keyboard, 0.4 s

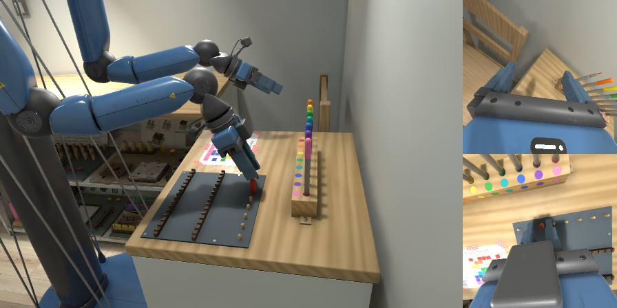R 12 404 657, 43 90 -9, -22 1 -97, 24. L 98 323 986, 84 54 -1, 18 -29 -94, 94. Base. Camera 1273, -4 48 88, 100 9 0

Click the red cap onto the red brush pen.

R> d1 f18 s2
